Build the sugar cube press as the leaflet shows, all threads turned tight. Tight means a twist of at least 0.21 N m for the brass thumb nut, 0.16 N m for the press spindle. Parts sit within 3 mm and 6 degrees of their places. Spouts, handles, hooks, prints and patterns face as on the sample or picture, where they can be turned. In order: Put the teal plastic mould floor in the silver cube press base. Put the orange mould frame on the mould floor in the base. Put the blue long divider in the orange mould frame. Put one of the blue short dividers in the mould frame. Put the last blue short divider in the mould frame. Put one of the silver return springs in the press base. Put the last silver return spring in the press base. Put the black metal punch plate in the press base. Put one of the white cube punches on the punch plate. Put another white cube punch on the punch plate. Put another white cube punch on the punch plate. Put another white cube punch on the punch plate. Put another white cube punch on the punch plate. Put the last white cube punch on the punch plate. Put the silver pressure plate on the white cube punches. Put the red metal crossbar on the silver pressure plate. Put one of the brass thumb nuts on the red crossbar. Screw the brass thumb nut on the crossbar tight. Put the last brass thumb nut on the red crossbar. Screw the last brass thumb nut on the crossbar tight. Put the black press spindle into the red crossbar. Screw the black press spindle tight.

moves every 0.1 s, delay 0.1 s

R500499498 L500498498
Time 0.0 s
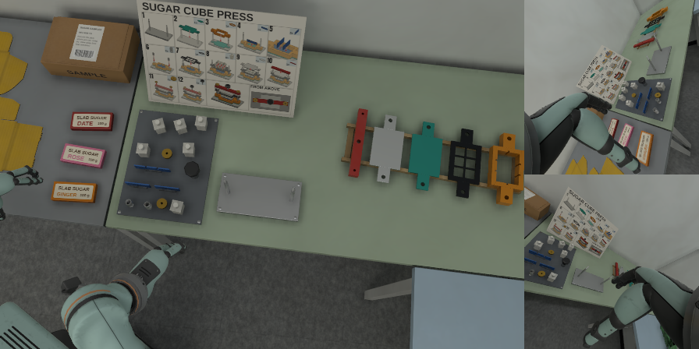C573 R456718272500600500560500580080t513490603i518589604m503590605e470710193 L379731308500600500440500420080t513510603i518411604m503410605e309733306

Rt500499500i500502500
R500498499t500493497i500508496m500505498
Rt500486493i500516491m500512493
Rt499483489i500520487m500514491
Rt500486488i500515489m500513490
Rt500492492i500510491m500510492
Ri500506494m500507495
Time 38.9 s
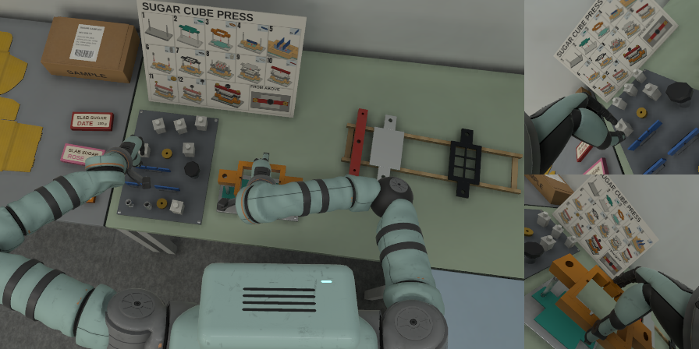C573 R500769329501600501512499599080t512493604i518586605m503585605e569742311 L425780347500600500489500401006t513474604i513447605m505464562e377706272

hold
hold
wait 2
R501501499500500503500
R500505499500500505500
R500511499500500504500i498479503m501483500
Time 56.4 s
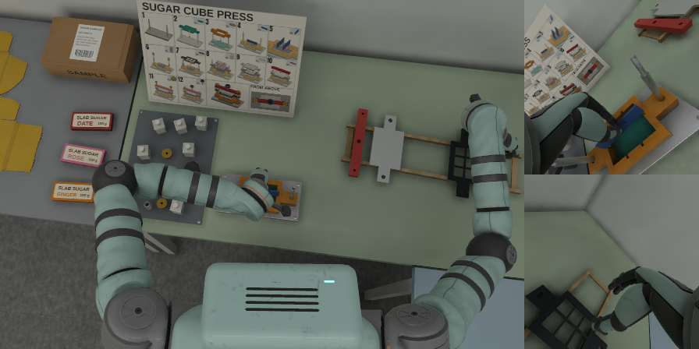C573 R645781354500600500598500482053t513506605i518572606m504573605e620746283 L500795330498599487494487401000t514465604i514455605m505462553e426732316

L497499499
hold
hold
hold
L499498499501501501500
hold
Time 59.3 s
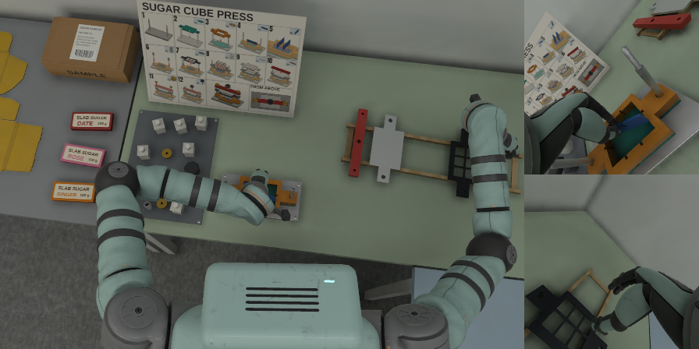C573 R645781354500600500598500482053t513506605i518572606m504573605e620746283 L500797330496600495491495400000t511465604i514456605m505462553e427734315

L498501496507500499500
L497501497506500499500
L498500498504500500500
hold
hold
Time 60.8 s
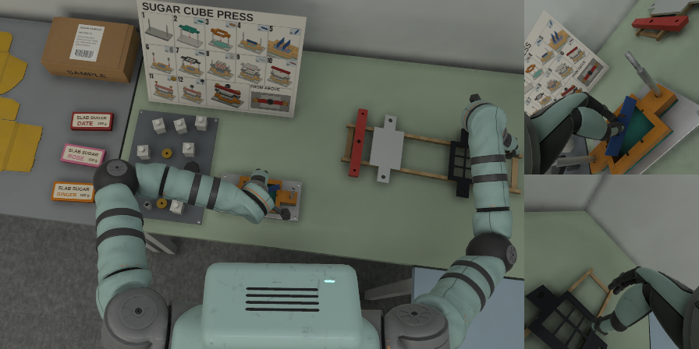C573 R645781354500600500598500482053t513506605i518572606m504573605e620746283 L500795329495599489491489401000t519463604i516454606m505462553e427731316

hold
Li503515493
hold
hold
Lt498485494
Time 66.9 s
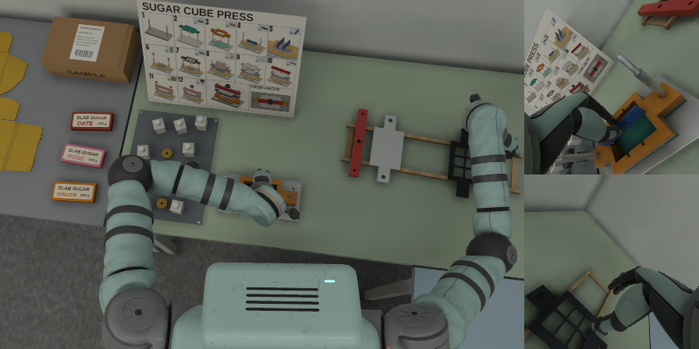C573 R645781354500600500598500482053t513506605i518572606m504573605e620746283 L500795330485599493501493400000t513465604i514454606m505462553e434731318

hold
L499500500
hold
hold
L499500500
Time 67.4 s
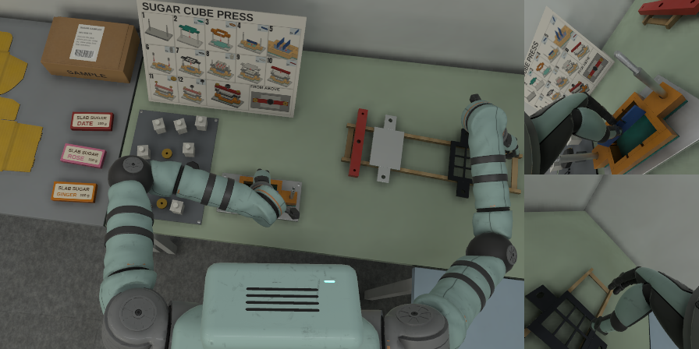C573 R645781354500600500598500482053t513506605i518572606m504573605e620746283 L500796330486599493501493400000t512465604i514454606m505462553e434731318

hold
L498500500
L498500500
L499500500501500500500t501492497i502510496
L500499498503500500500
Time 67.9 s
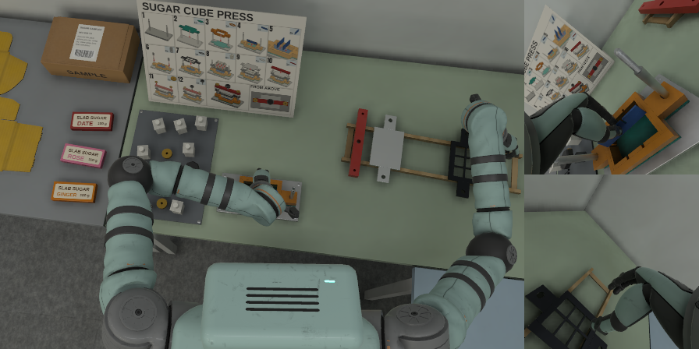C573 R645781354500600500598500482053t513506605i518572606m504573605e620746283 L499797331485599493501493400000t512465604i514454606m505462553e434731318

L500499497506500499500
L500500496507500499500
L500500496507500499500
L499500496507500499500
L498501497506500499500
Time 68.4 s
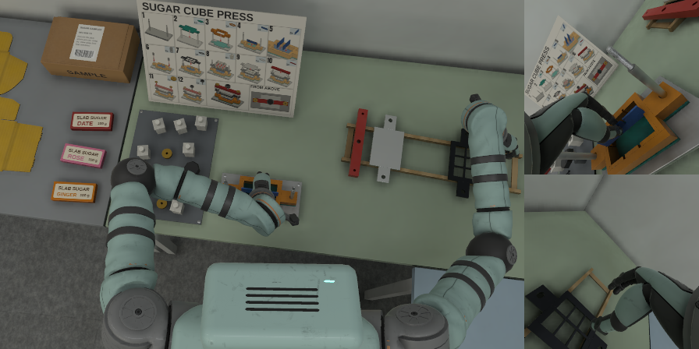C573 R645781354500600500598500482053t513506605i518572606m504573605e620746283 L500797330487599505501506400000t513465604i514455605m505462553e435734317

L498500498504500499500
hold
hold
L499503498502500500500e503501500
L499507498504500500500e504505499
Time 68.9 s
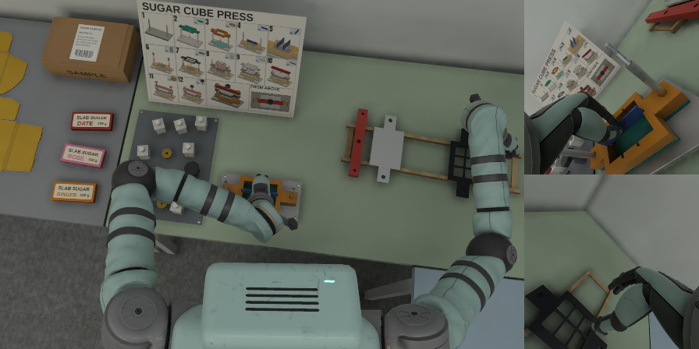C573 R645781354500600500598500482053t513506605i518572606m504573605e620746283 L499798329487599510501510401000t513465604i514455605m505462553e435735317

L499509498504499500500e504508498
L499508498504499500500
L499504498503500500500
hold
hold
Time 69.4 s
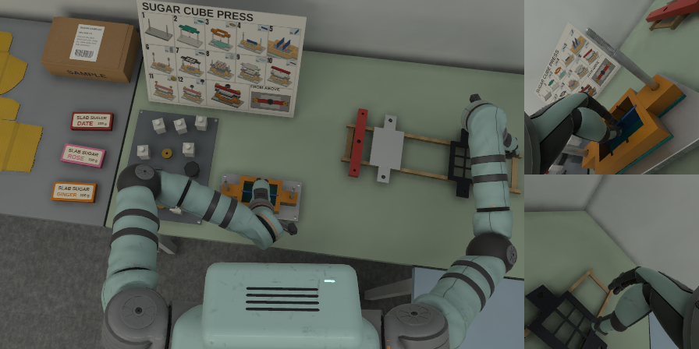C573 R645781354500600500598500482053t513506605i518572606m504573605e620746283 L499802329487598515502516401000t513465604i514455605m505462553e437738316

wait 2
Lt501494498i501507497
Lt500498499i500502499
Lt500501500i500499500
Lt500501500i500499500
Lt500502500i500499500
Lt500503500i500498500
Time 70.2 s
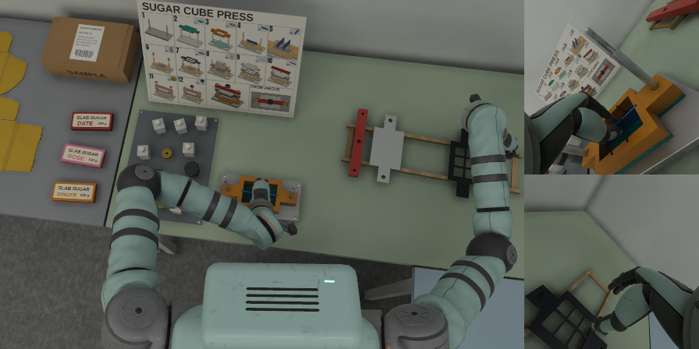C573 R645781354500600500598500482053t513506605i518572606m504573605e620746283 L499802329487598515502516401000t513467604i514453605m505462553e437738316

Lt500506500i499495500m500500501
Lm500501504
Li499497500
Lm500501506
hold
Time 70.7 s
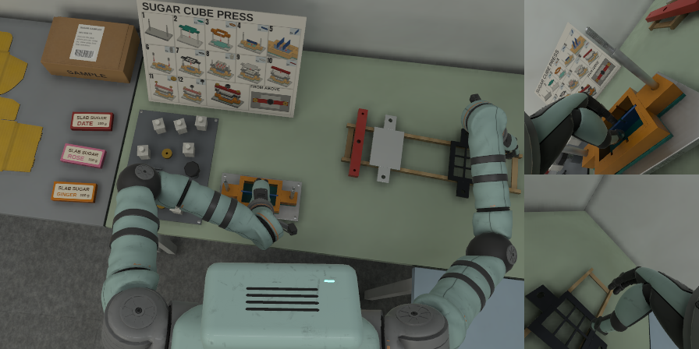C573 R645781354500600500598500482053t513506605i518572606m504573605e620746283 L499802329487598515502516401004t513473604i513448605m505463557e437738316

Lm500500504
hold
Lm500500502
hold
L499497499
L499490499
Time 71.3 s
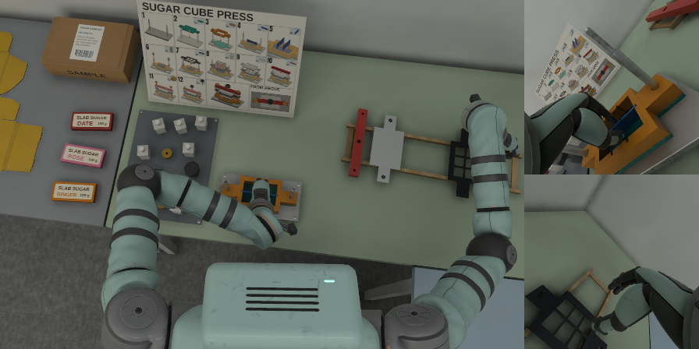C573 R645781354500600500598500482053t513506605i518572606m504573605e620746283 L499802329487598515502516401004t513473604i513448605m505464562e437738316

L499481499
L499468500
L499456499e497475508
L499449499e499467510
L496448499t500502500i500499500
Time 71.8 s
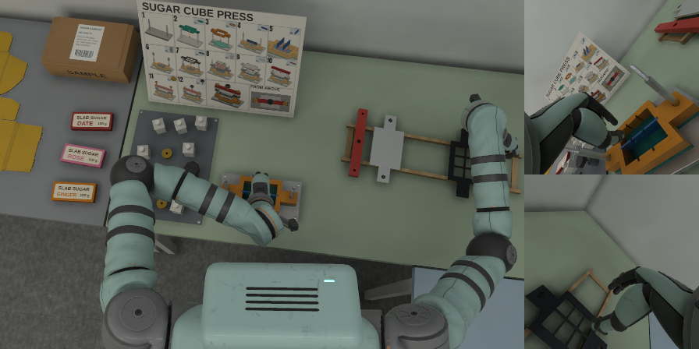C573 R645781354500600500598500482053t513506605i518572606m504573605e620746283 L499783329487598515502516401004t513473604i513448605m505464562e435727320

L482458501499500499500
L465472502497501498500t500501500
L453489503496502498500
L447503504495503498500
L446509505495504498500
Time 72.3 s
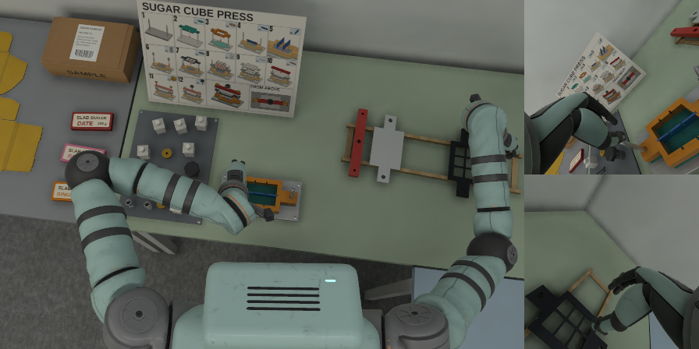C573 R645781354500600500598500482053t513506605i518572606m504573605e620746283 L480772331491599510499510400006t513475604i513447605m505464562e410719312

L446509505495504498500
L446509504495503498500
L447509504495503497500
L447509504495503497500
L447510504495503498500
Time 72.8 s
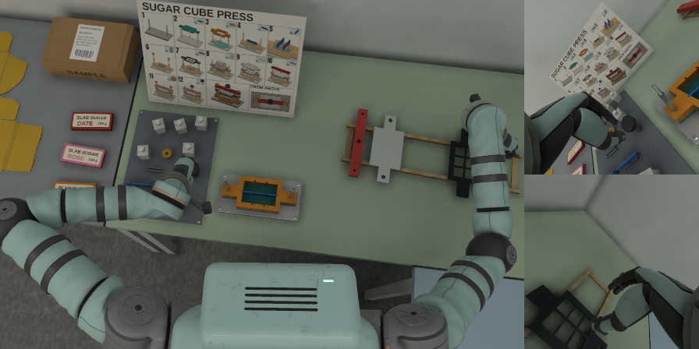C573 R645781354500600500598500482053t513506605i518572606m504573605e620746283 L451778333497600501493501400006t513475604i513447605m505464562e383711285

L452516504495503498500
L461523504496503498500
L476531502
L490536500e502517505
L498529499
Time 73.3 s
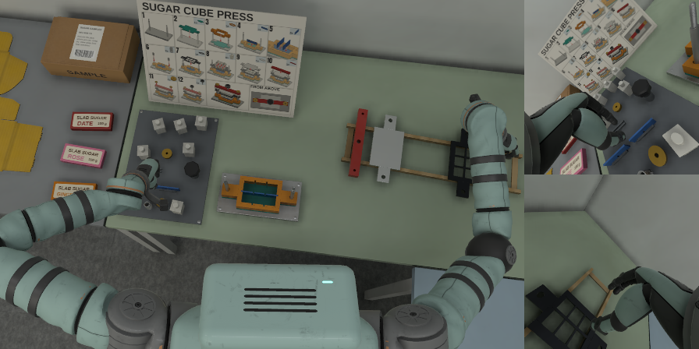C573 R645781354500600500598500482053t513506605i518572606m504573605e620746283 L433793335499600495489495401006t513474604i513447605m505464562e378710276

L500519499500500500500
L501510498
L501503498
L500500499
hold
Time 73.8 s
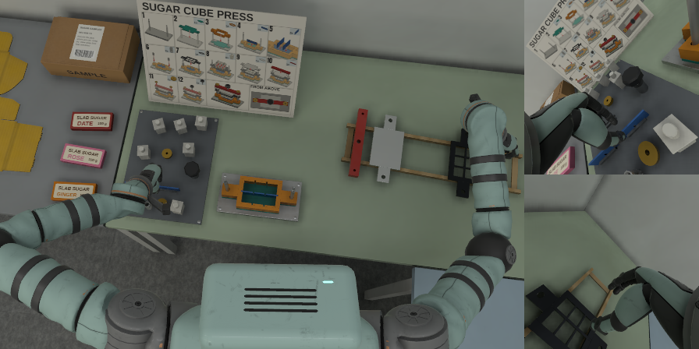C573 R645781354500600500598500482053t513506605i518572606m504573605e620746283 L433799334499600495489495401006t513474604i513447605m505464562e379714277

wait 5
L501498499
hold
L501499499
hold
hold
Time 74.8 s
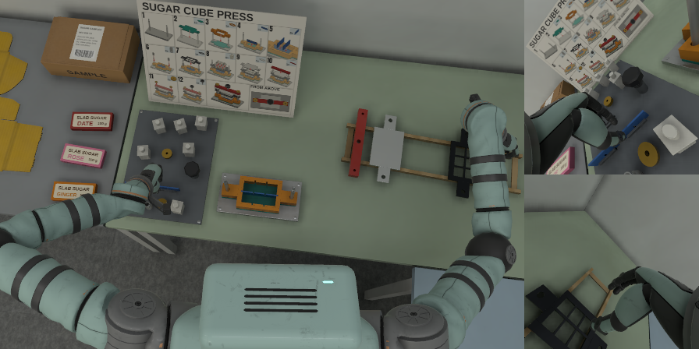C573 R645781354500600500598500482053t513506605i518572606m504573605e620746283 L434799334499600495489495401006t513474604i513447605m505464562e379714277

L500504499
L500510499
L500513499
L501512499
L501506499
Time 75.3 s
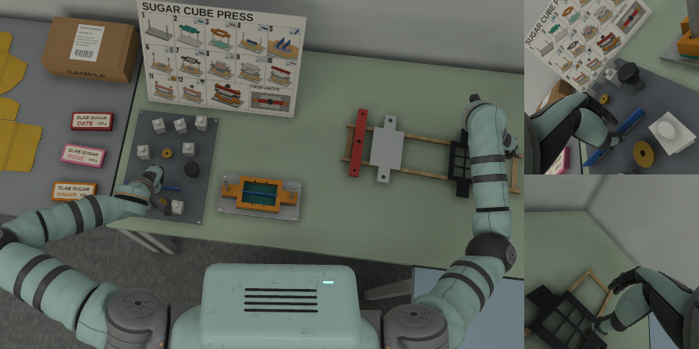C573 R645781354500600500598500482053t513506605i518572606m504573605e620746283 L434804334499600495489495401006t513474604i513447605m505464562e380718278

hold
hold
Lt500497500i500503500
Lt500495500i500505500
Li501505500
Lt500496500i501506500
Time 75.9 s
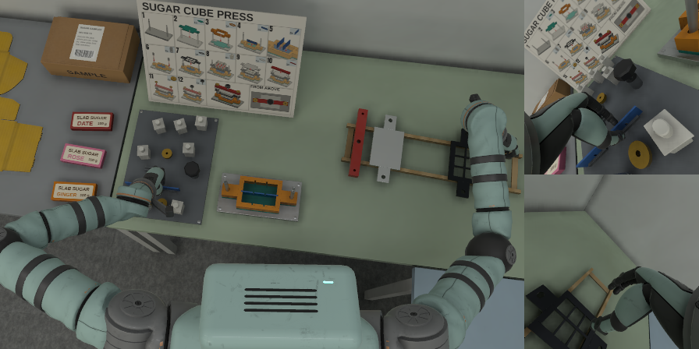C573 R645781354500600500598500482053t513506605i518572606m504573605e620746283 L434805334499600495489495401002t513471604i513450606m505464562e380719278

Lt500496500i501506500
Lt500496500i501506499
Lt500496500i500504499
Lt500497499i500505499
Lt500493497i501508497m500500498
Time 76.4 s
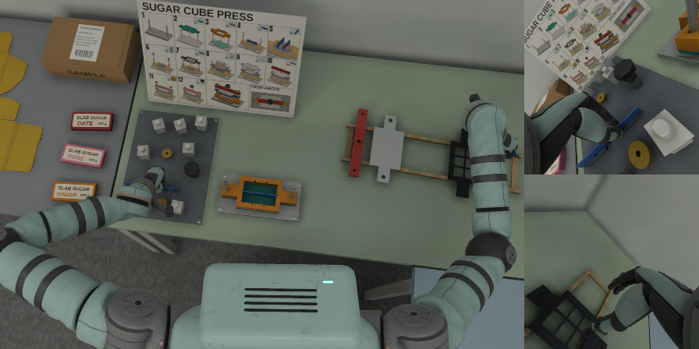C573 R645781354500600500598500482053t513506605i518572606m504573605e620746283 L434805334499600495489495401000t513468605i514455606m505464562e380719278

Lt501489496i502513495m500500497
Lt501489496
Lt501488495i501509496m500500497
Lm500500497
Lt501489496i502510496
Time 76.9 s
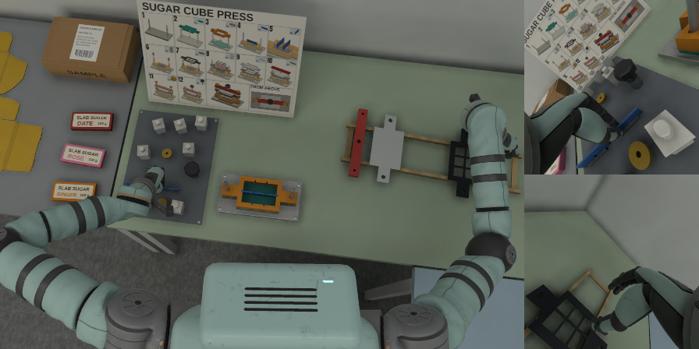C573 R645781354500600500598500482053t513506605i518572606m504573605e620746283 L434805335499600495489495401000t513467604i514456606m505464559e380719278

L499496499t501491497m500500497
L499493499
L500487499
L500479499m500500498
L500466499
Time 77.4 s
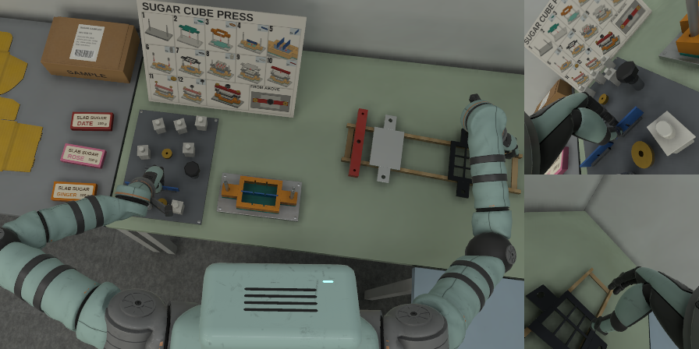C573 R645781354500600500598500482053t513506605i518572606m504573605e620746283 L434801334499600495489495401000t513467604i514456606m506464555e379715277

L500456499
L500449499m500499499
L501447499
L508452499499503500500
L516460499499506500500
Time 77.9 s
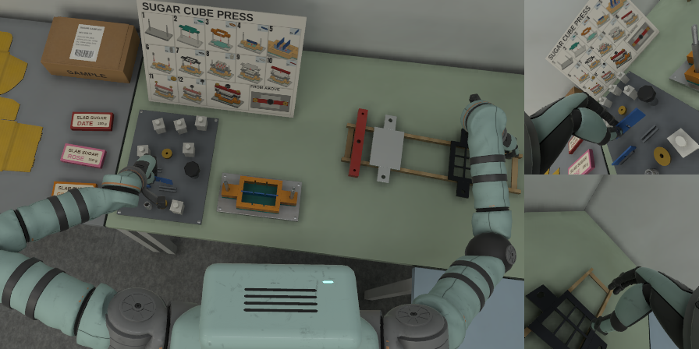C573 R645781354500600500598500482053t513506605i518572606m504573605e620746283 L434776334499600495488495401000t513467604i514456606m506463553e377700272

L522475499499511500500
L527489499500516500500e507499515
L530496498500519501500e506503518
L530498498499519501500e508507520
L530499498499518500500
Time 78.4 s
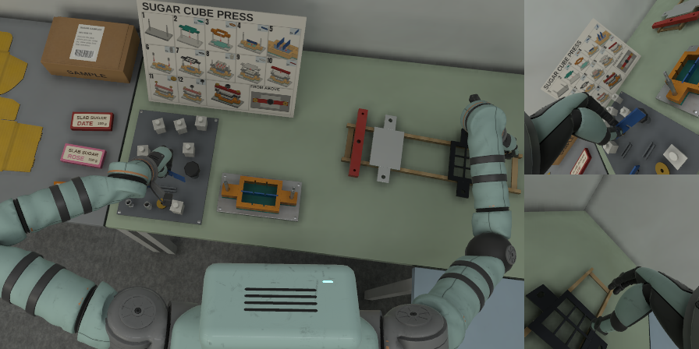C573 R645781354500600500598500482053t513506605i518572606m504573605e620746283 L448767334496600495462494408000t513467604i514456606m506463553e380699279

L530499497500518500500
L529499498500518501500
L529499498500518501500
L530498498500519500500
L530498498500519500500
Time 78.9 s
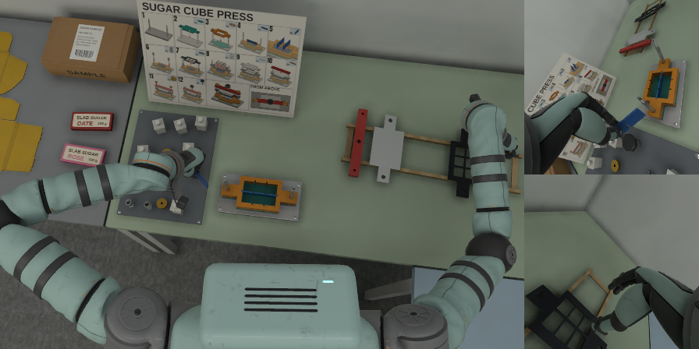C573 R645781354500600500598500482053t513506605i518572606m504573605e620746283 L465767334493600496433492427000t513467604i514456606m506463553e387703291

L530499497500518501500
L529499497499518501500
L529498498499518500500
L529499498500518500500
L529499498500518501500
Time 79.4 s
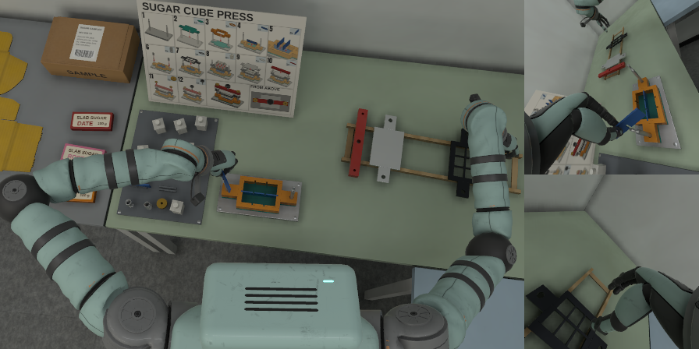C573 R645781354500600500598500482053t513506605i518572606m504573605e620746283 L482767333490599498411490455000t513467604i514456606m506463553e397707303

L529499497500518501500t502491497
L529498497500518500500
L529499497500518500500
L526503498500517501500
L522509498500514501500
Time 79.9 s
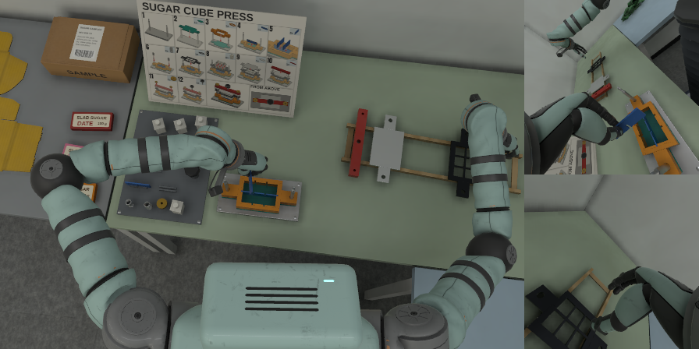C573 R645781354500600500598500482053t513506605i518572606m504573605e620746283 L498767333488599501401488488000t513467604i514456606m506463553e412710313

L516518498500508500500
L509525498
L503529499
L500530499
L499531499
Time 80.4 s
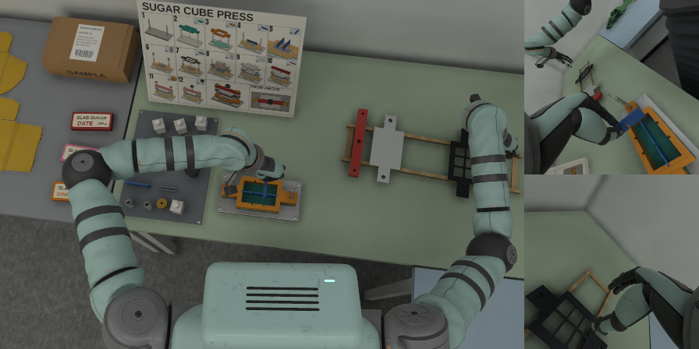C573 R645781354500600500598500482053t513506605i518572606m504573605e620746283 L505780333488599502401488498000t513467604i514456606m506463553e418720315

L499530499
L499524499
L499517499
L499509499
L499503498
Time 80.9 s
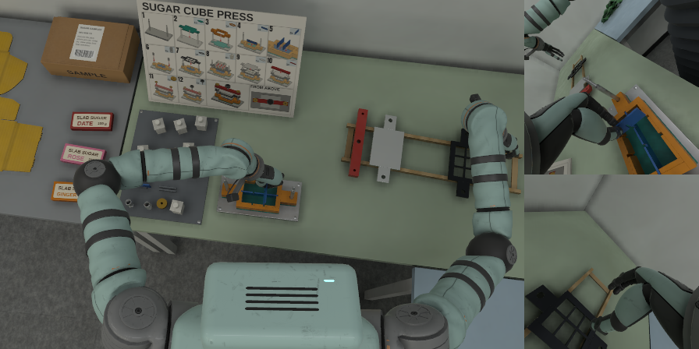C573 R645781354500600500598500482053t513506605i518572606m504573605e620746283 L505794333488599502401488498000t513467604i514456606m506463553e419728314

hold
L499499499
hold
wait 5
Lt503491497
hold
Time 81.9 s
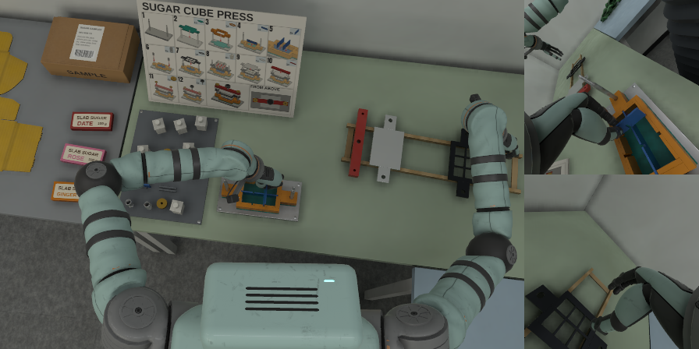C573 R645781354500600500598500482053t513506605i518572606m504573605e620746283 L504795333488599502401488498000t513467604i514456606m506463553e419729314

hold
L498500498500503497500
L498502498500505494500
hold
L499500499
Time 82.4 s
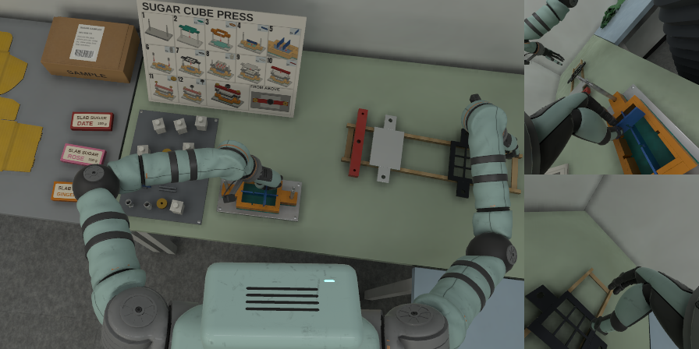C573 R645781354500600500598500482053t513506605i518572606m504573605e620746283 L504796332493600503400493502000t514467604i514456606m506463553e417731313

L500500499500500499500
hold
L500499499
L500500499
L501500499
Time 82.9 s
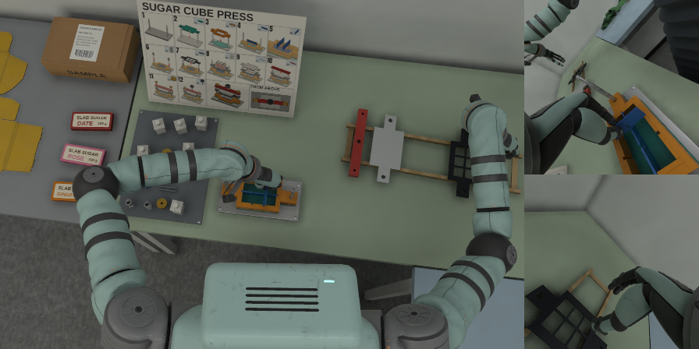C573 R645781354500600500598500482053t513506605i518572606m504573605e620746283 L505796332494600503400494502000t514467604i514456606m506463553e417731313

L501500500
hold
L500500499
L498500498500500497500
L497499498500500494500
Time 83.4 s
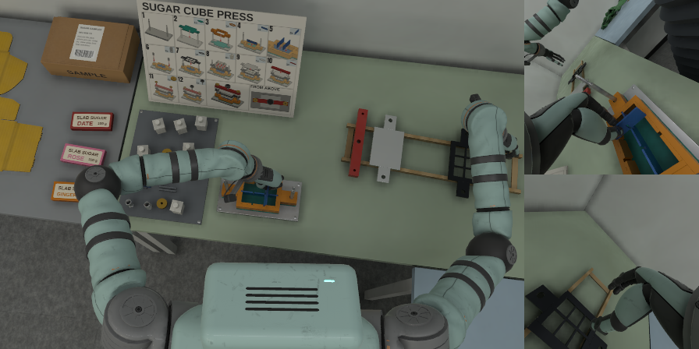C573 R645781354500600500598500482053t513506605i518572606m504573605e620746283 L505797333495600503400495502000t514467604i514456606m506463553e417732312

L496500497499500493500
L496500498499500493500
L497500500499500493500
L497501500499500494500e495505495
L498500500500500496500
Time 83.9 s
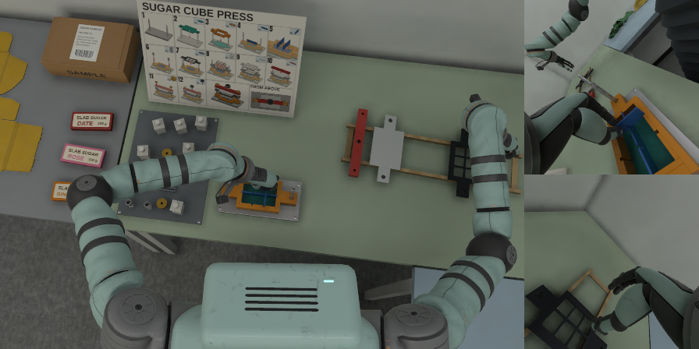C573 R645781354500600500598500482053t513506605i518572606m504573605e620746283 L504797332508600501400508502000t514467604i514456606m506463553e412736308

hold
L499499499
hold
hold
L498500500499501497500
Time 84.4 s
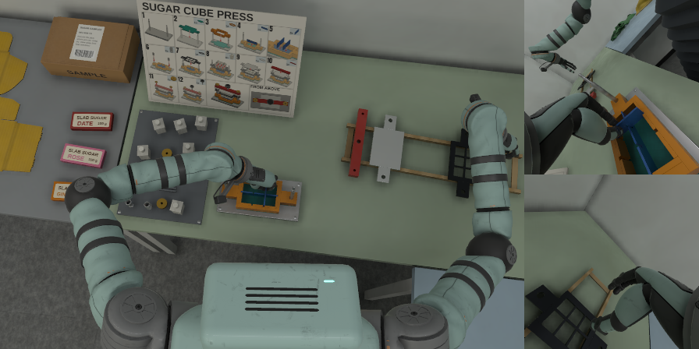C573 R645781354500600500598500482053t513506605i518572606m504573605e620746283 L504797332509600501400509502000t514467604i514456606m506463553e412736308

L497501500497501494500
L498501500497501496500
L499501500498500499500
hold
L500500499
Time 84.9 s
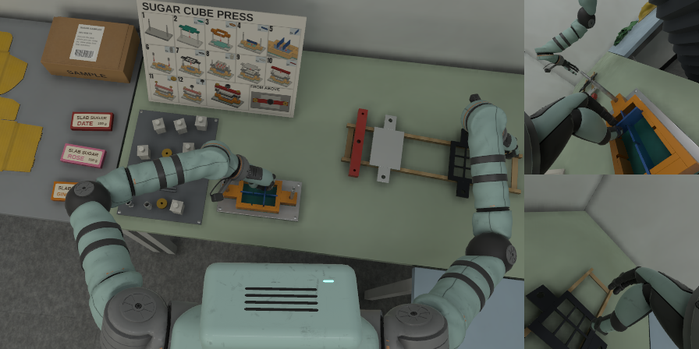C573 R645781354500600500598500482053t513506605i518572606m504573605e620746283 L504799333515599497401515503000t514467604i514456606m506463553e411739306

L499500499
L499500498
hold
L499499498501500499500
L499499498
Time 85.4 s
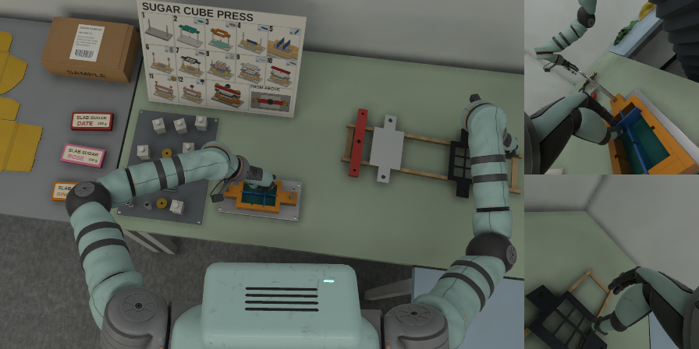C573 R645781354500600500598500482053t513506605i518572606m504573605e620746283 L504799333515599497401515503000t514467604i514456606m506463553e411739306

L499500498501500500500
L499500498502500500500
L499500499502500500500
hold
hold
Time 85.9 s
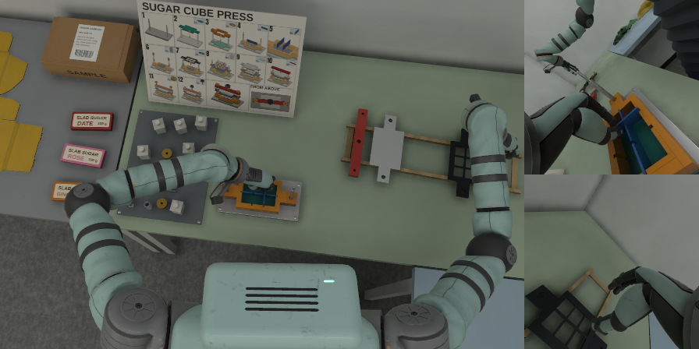C573 R645781354500600500598500482053t513506605i518572606m504573605e620746283 L504800332515599500401515503000t514467604i514456606m506463553e411739306

hold
L499503499502500500500
L499506499503499501500
L499504499
hold
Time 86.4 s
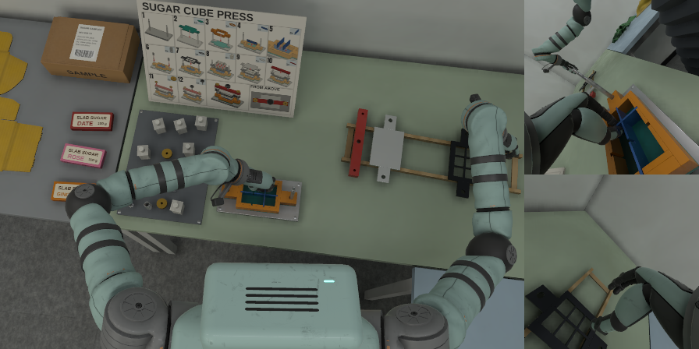C573 R645781354500600500598500482053t513506605i518572606m504573605e620746283 L504802333514599502401514503000t514467604i514456606m506463553e411740306

Lt501491497
hold
Lt501493498i501509497
Lt500498499i500503499
Lt500501500i500499500
Lt500501500i500499500
Lt501502500i500498500
Lt501503500i500498500
Lt500506500i499493499m500500501
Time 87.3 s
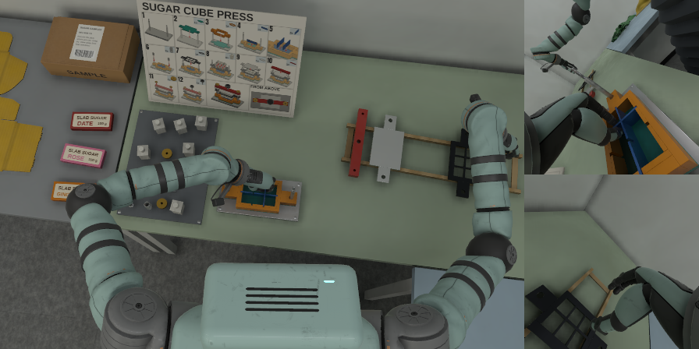C573 R645781354500600500598500482053t513506605i518572606m504573605e620746283 L504802333514599502401513503000t513469604i514454606m506463553e411740306

Lt499504500m500501504
Li499496500
Lm500500506
hold
Lm500500504
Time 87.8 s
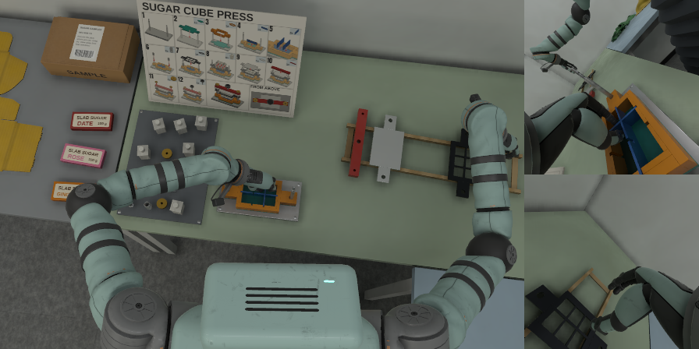C573 R645781354500600500598500482053t513506605i518572606m504573605e620746283 L503802333513599502401513503005t513473604i513448606m506464559e411740306

hold
Lm500500502
hold
L499497499
L499490499
L499480499
L500466498
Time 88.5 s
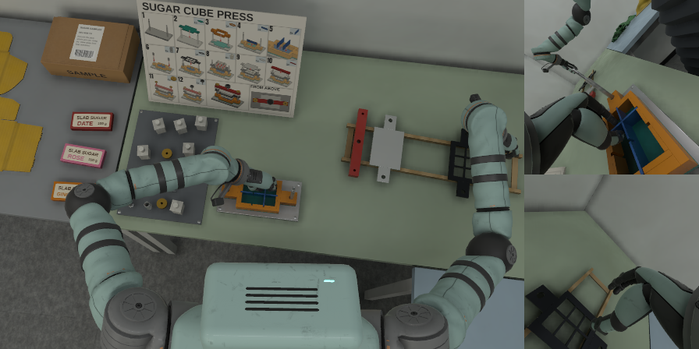C573 R645781354500600500598500482053t513506605i518572606m504573605e620746283 L503799333514599502401514503005t513473604i513448606m506463562e410738306

L500454499
L499448499
L496448499t500501501i500499500
L485458500498496499500
L473472501496490498500t500501500e476477487
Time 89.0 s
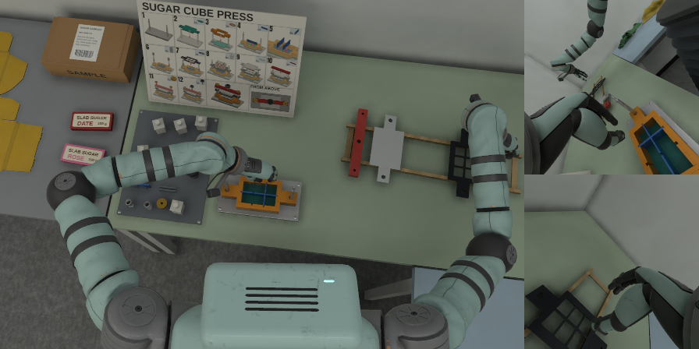C573 R645781354500600500598500482053t513506605i518572606m504573605e620746283 L502774333514599503401514502005t513474604i513448606m506463562e404722307

L465487501494486498500
L462499501494484498500
L462504502494483498500
L462505502493483498500
L462505502493482498500
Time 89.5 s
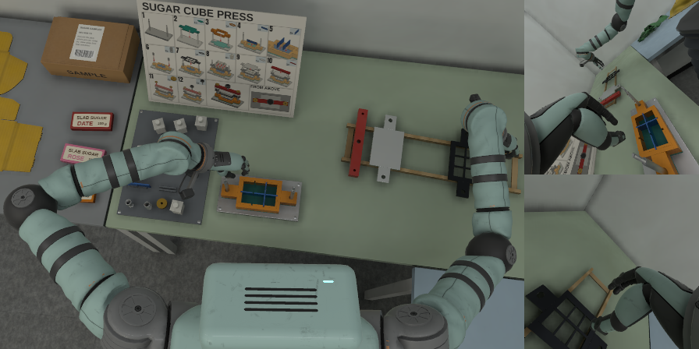C573 R645781354500600500598500482053t513506605i518572606m504573605e620746283 L483771334518598497406517472006t513474604i513447606m506463562e389716294

L462505502493482498500
L462505501494483498500
L462505501494483498500
L462504501493483498500
L462504501493483499500
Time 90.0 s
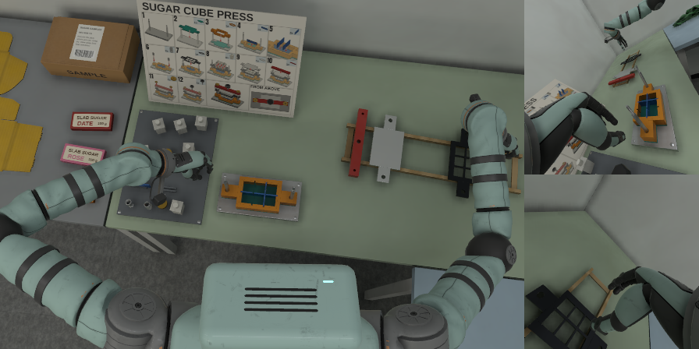C573 R645781354500600500598500482053t513506605i518572606m504573605e620746283 L462774334525596491421515440006t513474604i513447606m506463562e379710279

L462505502494483499500
L462505502494482498500
L462504501494482498500
L462504501494483498500
L462504501493483498500
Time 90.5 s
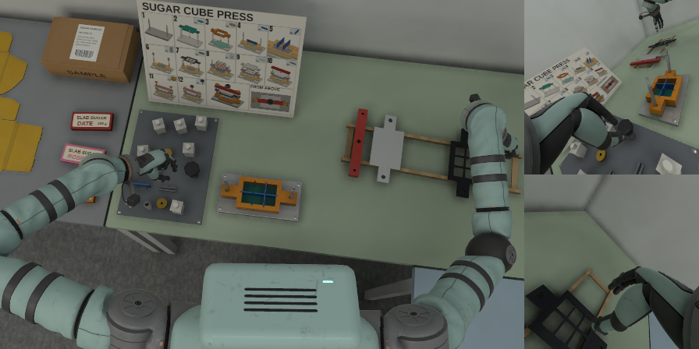C573 R645781354500600500598500482053t513506605i518572606m504573605e620746283 L441777335532594489447509416006t513474604i513447606m506463562e375704267

L462504501493483498500
L462505501494483499500
L463506501494483499500
L466511501494484499500
L471518501495487499500
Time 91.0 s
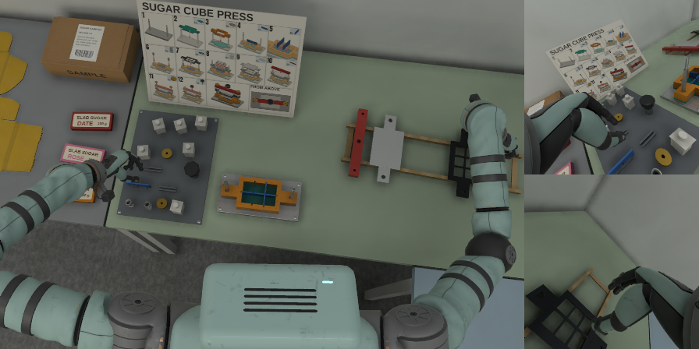C573 R645781354500600500598500482053t513506605i518572606m504573605e620746283 L420781336540591489477498403006t513474604i513447606m506463562e374701262

L481528500498492499500
L491535500e500524508
L496530499e501520509
L499520499e501515506
L500510499
